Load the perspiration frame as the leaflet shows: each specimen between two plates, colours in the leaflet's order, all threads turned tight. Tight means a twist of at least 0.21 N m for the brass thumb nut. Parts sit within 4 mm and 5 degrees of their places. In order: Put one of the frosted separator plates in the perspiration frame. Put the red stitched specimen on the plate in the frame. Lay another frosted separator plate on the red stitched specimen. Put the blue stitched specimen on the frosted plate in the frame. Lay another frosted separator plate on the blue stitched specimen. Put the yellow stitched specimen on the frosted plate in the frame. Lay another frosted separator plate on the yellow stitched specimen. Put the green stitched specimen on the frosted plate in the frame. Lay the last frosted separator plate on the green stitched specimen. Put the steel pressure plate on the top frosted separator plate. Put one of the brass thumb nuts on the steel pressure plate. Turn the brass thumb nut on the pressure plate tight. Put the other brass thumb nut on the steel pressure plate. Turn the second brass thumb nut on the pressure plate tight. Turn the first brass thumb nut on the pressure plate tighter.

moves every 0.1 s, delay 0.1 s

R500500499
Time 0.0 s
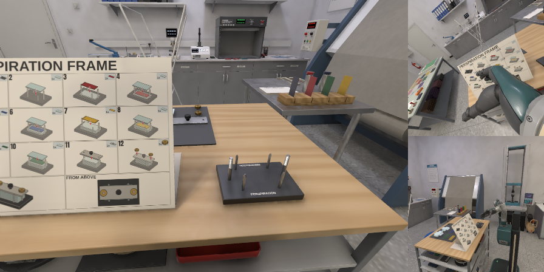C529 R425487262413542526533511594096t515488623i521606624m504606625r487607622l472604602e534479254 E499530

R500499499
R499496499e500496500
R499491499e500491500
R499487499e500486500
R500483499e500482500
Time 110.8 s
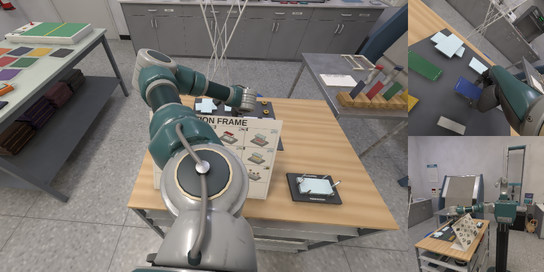C550 R536638395501600501509499600022t515521624i515571625m507544564r490541557l478541552e467556348 E414550

R519452491503499497500
R524455488503498496500t501510499r499501499
R529458485504498495500e510503504
R531460483504498495500e512505505
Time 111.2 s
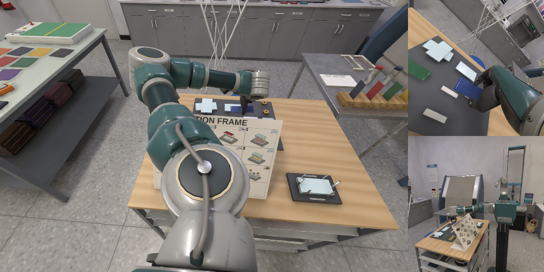C550 R546619391507600506507493600022t515521625i515571625m507545563r490542556l478542551e467555348 E414550

R533463481505498494500
R535467478506499494500
R536472473506499493500t500507498i500494499r500501500
R536476469507499493500t499495501i499506502m500499508r500498507l501498507
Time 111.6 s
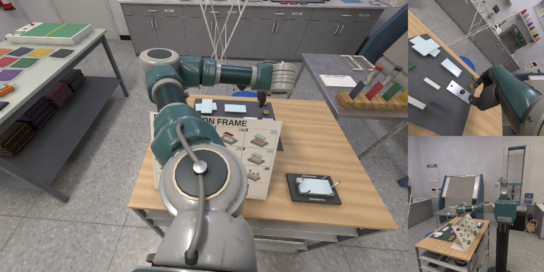C550 R560606382516598514504485599008t516530623i516562624m507545563r490542556l478542551e475556351 E414550

R529485472506500494500
R515494484
Rr500500502
Rm500500502r500500502l500500502
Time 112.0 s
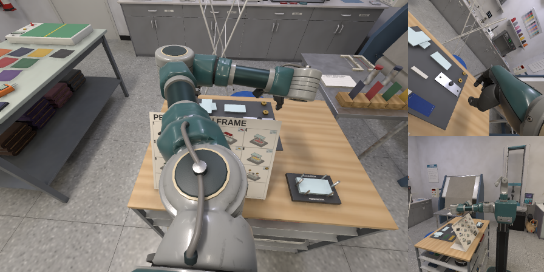C550 R568602375521596519503480598017t515525625i515569626m507544571r490540563l479539557e481555353 E414550

R499499499
Rt500494501i499507501
Rt500483502i499516502m500500502r500500501
Rt501475501i500527500
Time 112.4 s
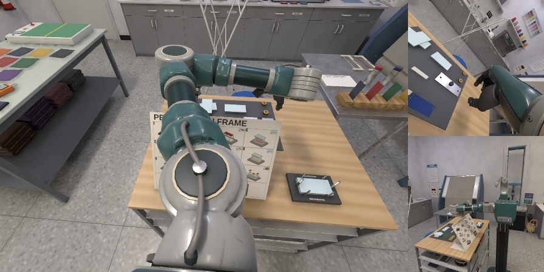C550 R568602375521596519503480598022t515521625i515573626m507543572r490540565l479539559e482555353 E414550

Rt501473499i500526498r500500501
Rt501482497i501519496
Rt500487497i501510497
hold
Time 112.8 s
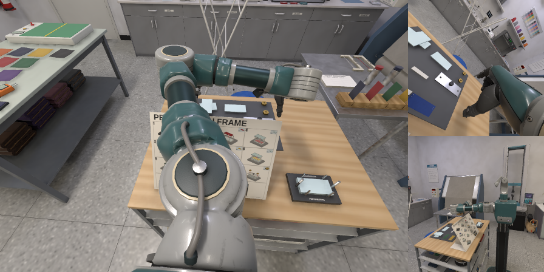C550 R568602375521596519503480598067t516492624i515603624m507543574r490540566l479539559e482555353 E414550

hold
hold
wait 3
R500501500499496500500t500501500i500496501
R500502502497492500500t500506501i500487502
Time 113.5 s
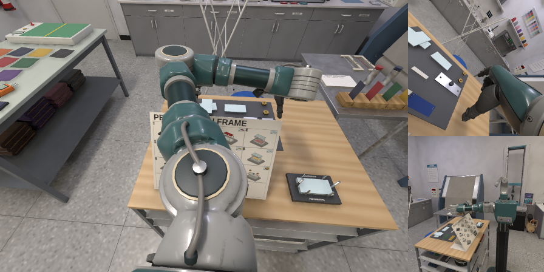C550 R568602375520596519501480598071t515488623i516605624m507543574r490540566l479539559e483555353 E414550

R501504504495488499500t500511501i500482496
R501504506493485499500t500514500i500485493
R502505506493484500500t500513496i500488486
R501506506493483500500t500512489i500492488
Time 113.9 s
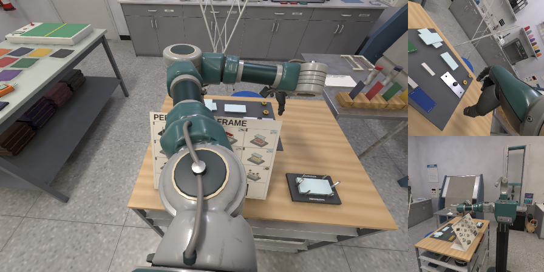C550 R568604378518597514481489598045t516503623i516584617m507543574r490540566l479539559e489555354 E414550

R500507506493482500500t501512484i500496493
R500507507494482500500t500507489i500497495
R500507508494483500500t500505492
R500508508494483500500t499502500i500498499
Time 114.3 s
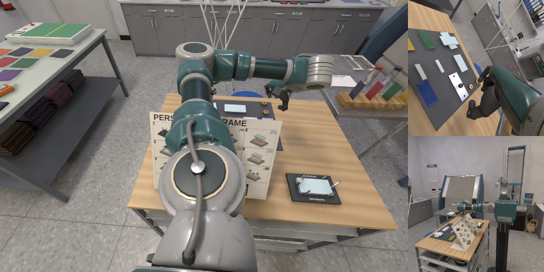C550 R568608381515598509457498590031t516515609i516578608m507543574r490540566l479539559e496554354 E414550

R499509508495482500500t500507498i501494498m500500498r500500498l500500498
R499509508496482500500t500501499i500501500m500500501r500500501l500500501
R498510508496482500500i500501500r500500501l500500501
R497511508496482500500
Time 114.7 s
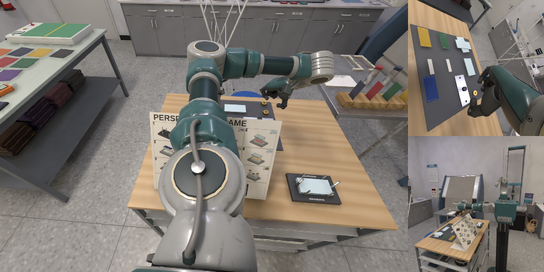C550 R568611384513599506437503578026t516518607i516575607m507543574r490540565l478539559e501554354 E414550

R497512507496482499500
R496512506497482499500
R496512505497482499500
R495512505497482500500
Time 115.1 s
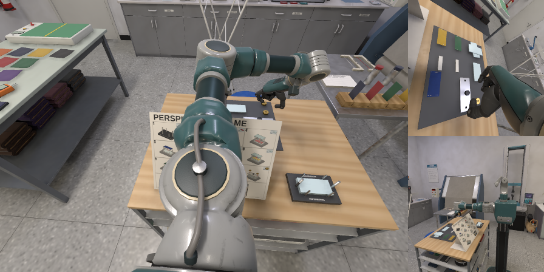C550 R567617388512599504417508555029t516517607i516577608m507543575r490540566l478539560e508553354 E414550

R496511503498482499500
R495511502498482499500
R495510500498482499500
R495510499498482500500
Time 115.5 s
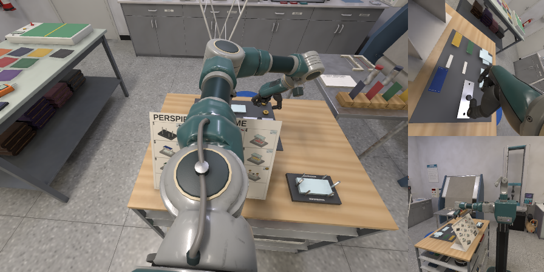C550 R566622389512599504407510535029t516517607i516577608m507543575r490540566l478539560e511553354 E414550

R495509497498482500500
R495508496497482500500
R494508496497481499500
R494507495498481499500
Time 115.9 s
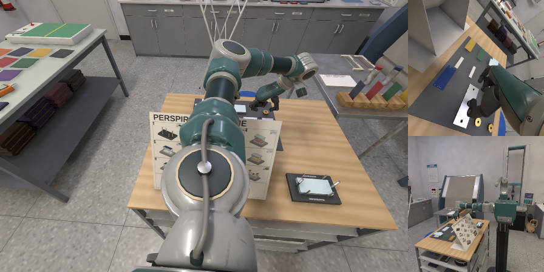C550 R564626389511599504401511505029t516517607i516577608m507543575r490540566l478539560e515553353 E414550

R494507494498482500500
R495506493497482501500
R496506493497482500500
R495505492498482500500
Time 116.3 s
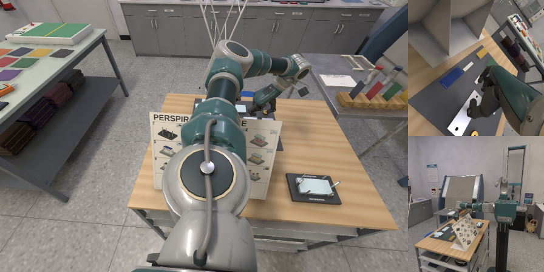C550 R562630386510599503403510478029t516517607i516577608m507543575r490540566l478539560e516554353 E414550

R494505492498482501500
R494505492497482501500
R495504491497481500500
R495504490498481500500
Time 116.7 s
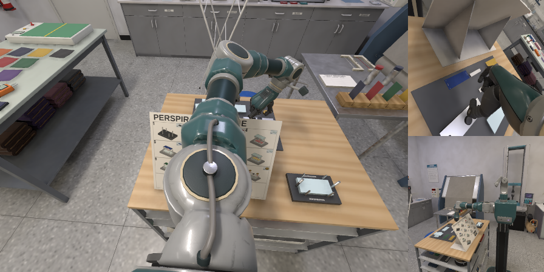C550 R560632383508600503412508453029t516517607i516577608m507543575r490540566l478539560e515554353 E414550

R495504490498482501500
R495504490497482501500
R495504490497482501500
R495504490498482501500
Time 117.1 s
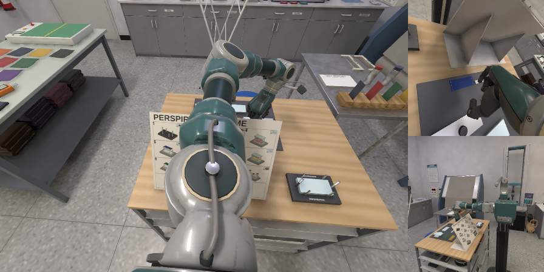C550 R559634380506600502428505431029t516517607i516577608m507543575r490540566l478539560e512554354 E414550

R495504490498482501500
R495504490498481501500
R495504489498481501500
R495504489498482501500
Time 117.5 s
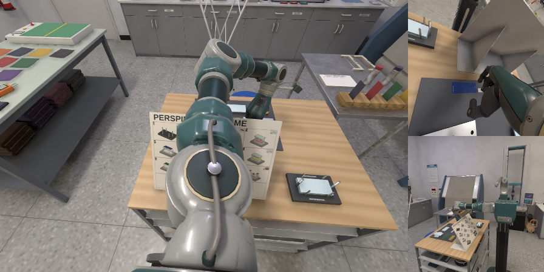C550 R557636376504600501449502414029t516517607i516577608m507543575r490540566l478539560e507554354 E414550

R495505489498482501500
R495505489498482501500
R496505489499482502500
R496506490499483502500
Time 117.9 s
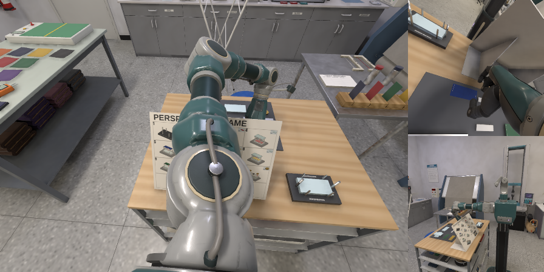C550 R555639372501600500474500404029t516517607i516577608m507543575r490540566l478539560e501553354 E414550

R497507491499486501500e492501500
R497506493499490500500e495502500
R498504496499494500500e499502500
R499503498e503501500
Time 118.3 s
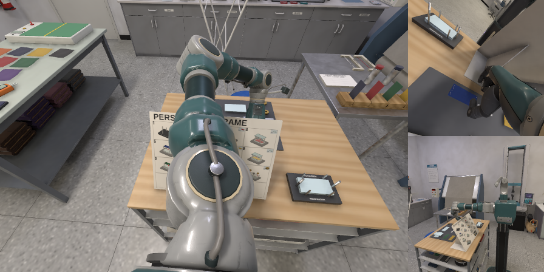C550 R554641369500600499488499401029t516517607i516577608m507543575r490540566l478539560e497552354 E414550

hold
hold
hold
R499511499t500499500i500501500
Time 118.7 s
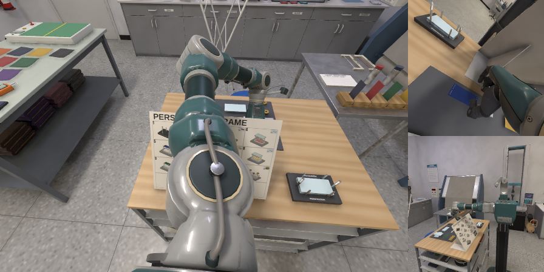C550 R554641369500600498490498401029t516517607i516577608m507543575r490540566l478539560e497552354 E414550

R500522501
R500526502
R500523502501500500500
R499517500
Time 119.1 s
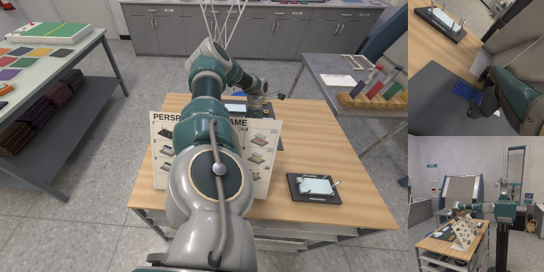C550 R554651370500600498490498401030t516516607i516578608m507543575r490540566l478539560e505554354 E414550

R499512499
R499509499
R499508499
R499504498
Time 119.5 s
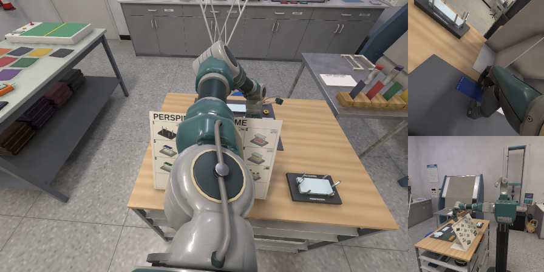C550 R554655371500600499490499401030t516516607i516578608m507543575r490540566l478539560e508555354 E414550

R500501498
hold
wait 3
R498498498
hold
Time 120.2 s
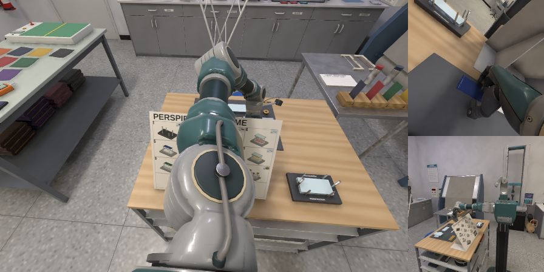C550 R554656371500600499490499401030t516516607i516578608m507543575r490540566l478539560e509556354 E414550

hold
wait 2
R499501498
R499502498
R499503499
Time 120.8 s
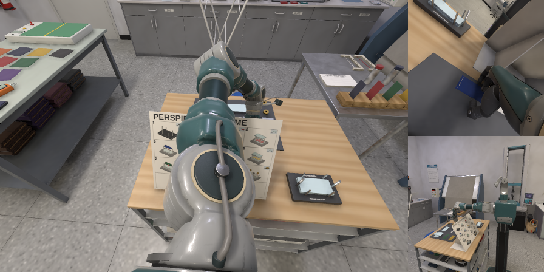C550 R554657371500600499490499401030t516516607i516578608m507543575r490540566l478539560e509556354 E414550

R499503499
R499503499
R499499498
hold
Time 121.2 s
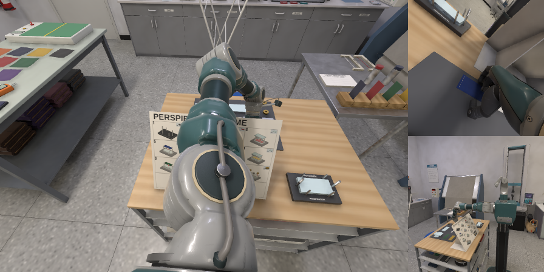C550 R554658371500600499490499401029t516516607i516578608m507543575r490540566l478539560e510556354 E414550

hold
hold
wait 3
R499499499499500500500
hold
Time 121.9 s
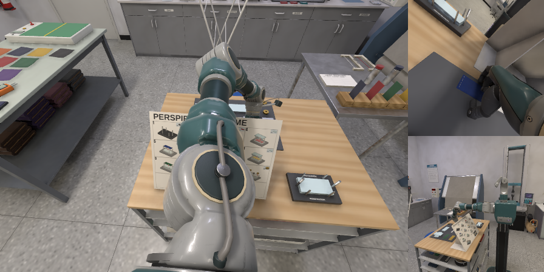C550 R554658371500600499490499401030t516516607i516578608m507543575r490540566l478539560e510556354 E414550

R499500498
R499500498t500499500
hold
Rt500503500i500497500
Rt500505499i500495500
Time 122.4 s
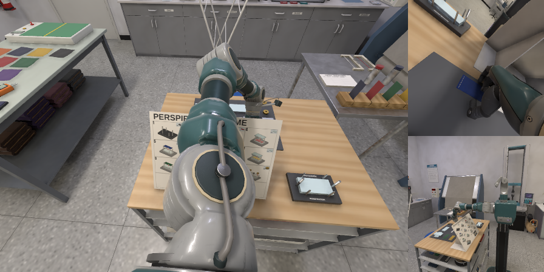C550 R554658371500600498490498401030t516516607i516578608m507543575r490540566l478539560e510556354 E414550

hold
Rt501505500i501495500
Ri501495500
Ri501495500
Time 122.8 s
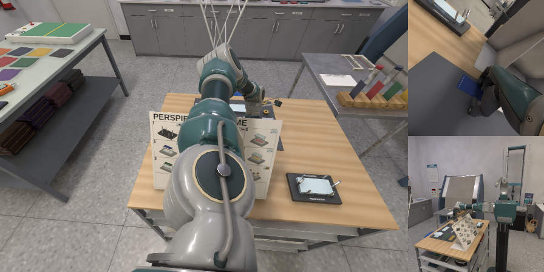C550 R554658371500600498490498401022t516521606i517572608m507543575r490540566l478539560e510556354 E414550

Rt500498500i500499500
Rt499501499i500497499m500500498r500500498l501500499
Rt499502499i500497498m500500497r500500497l501500497
R499500498t500503499i501495498m500500497
R499500498t500504499m500500497r500500497
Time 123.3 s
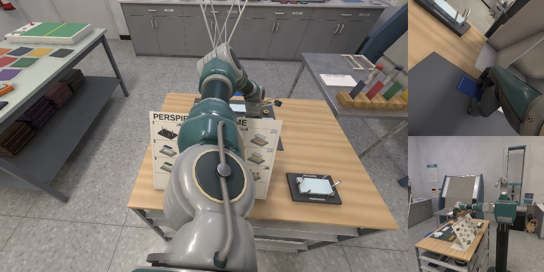C550 R554658371500600498490498401022t516521607i517571608m507543572r490540563l479539557e510556354 E414550

Rm500500497r500500497l500500498
Rm500500497l500500498
Rm500500497r500500497l500500498
Rm500500497l501501498
hold
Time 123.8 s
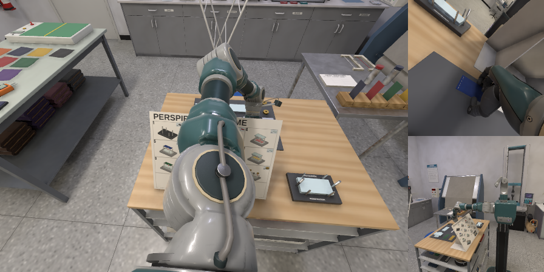C550 R554658371500600498490498401022t517521607i517571608m507544567r490540560l479540554e510556354 E414550

Rm500500497r500501498l500501498
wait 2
R499498498
R499496498500500501500m500501500r500502499
R499494498
